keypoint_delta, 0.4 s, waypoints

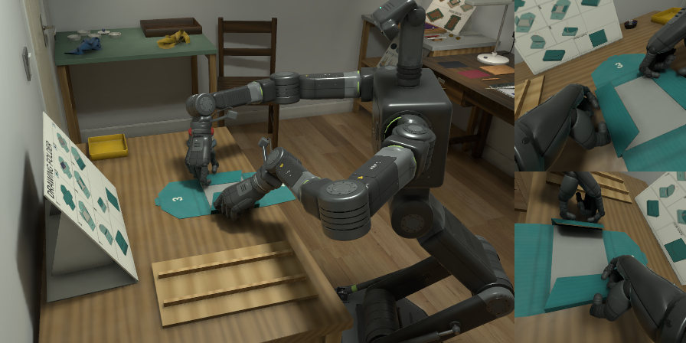R -118 771 1297, 25 96 14, -27 20 -94, 18, tips 17 24 106, 17 70 108, 6 44 74, -10 40 66, -22 39 60. L -45 774 1134, -9 93 37, 96 -2 28, 17, tips 17 -24 106, 17 -70 107, 6 -44 74, -10 -40 66, -22 -39 60. Base. Camera 783, 1 50 87, 100 -2 0

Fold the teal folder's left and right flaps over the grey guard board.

R500504500502498506499500497t500500500i499505503m500500500r500500500l500500500 L494501518504499501496499498t500500500i500500500m500500500r500500500l500500500 B500500500
